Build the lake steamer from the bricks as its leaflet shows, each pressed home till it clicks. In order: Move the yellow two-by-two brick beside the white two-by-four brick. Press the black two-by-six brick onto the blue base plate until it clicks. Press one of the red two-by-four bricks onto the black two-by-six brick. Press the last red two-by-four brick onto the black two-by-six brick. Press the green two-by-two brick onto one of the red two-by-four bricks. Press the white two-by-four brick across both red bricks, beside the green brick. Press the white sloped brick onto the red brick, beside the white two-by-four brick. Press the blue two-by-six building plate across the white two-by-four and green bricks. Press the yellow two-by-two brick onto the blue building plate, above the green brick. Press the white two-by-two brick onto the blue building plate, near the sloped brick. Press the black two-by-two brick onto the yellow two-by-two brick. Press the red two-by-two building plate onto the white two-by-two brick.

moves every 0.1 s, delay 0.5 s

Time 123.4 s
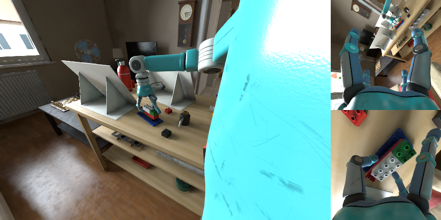C531 R474569374510599495428504431047t500469623i593500611m500530623r406500610e538507354 L385483204536526590587526458126t500573623i573500623m500427623r427500623e414515130 E440530

R530494456501518502500
R537496463501517501500
R544496470501517500500e544493490
R548496475501517499500e547489488
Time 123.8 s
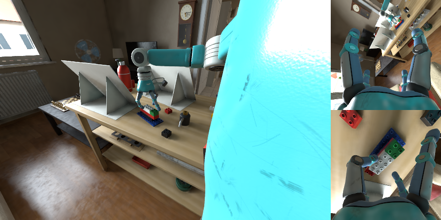C531 R476561369503600494423499436047t500469623i592500612m500530623r406500611e546505355 L385483204536526590587526458126t500573623i573500623m500427623r427500623e414515130 E440530

R550496478501516499500e548482486
R550496480501516499500e547477484
R550497483501516499500e547476480
R550497495501516499500e546474476
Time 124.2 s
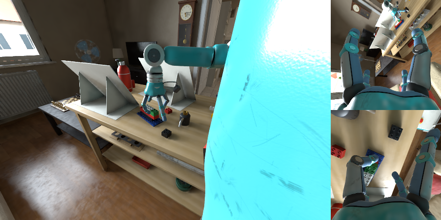C531 R489559351498600496409497459047t500469623i592500612m500530623r406500611e563505352 L385483204536526590587526458126t500573623i573500623m500427623r427500623e414515130 E440530

R548497511501516500500e542474473
R541498528501516500500e532483475
R532499541501516500500
R526499548501516500500
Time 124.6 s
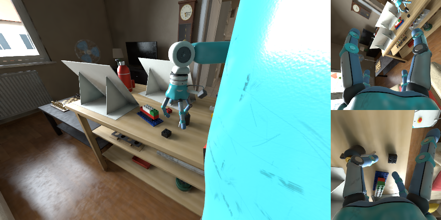C531 R511557341498600499401498484047t500469623i592500612m500530623r406500611e584497346 L385483204536526590587526458126t500573623i573500623m500427623r427500623e414515130 E440530

R524500549501515500500
R524500549500514501500
R525501548500514501500
R527502547499513501500
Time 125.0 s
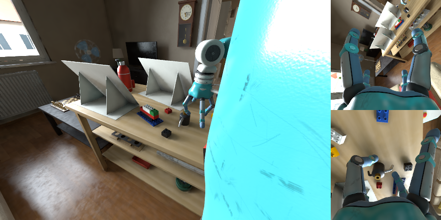C531 R530556346498600501400498508047t500469623i592500612m500530623r406500611e602488335 L385483204536526590587526458126t500573623i573500623m500427623r427500623e414515130 E440530

R529503546499511501500
R531504544499510501500
R534506542498509501500
R534510536497506500500
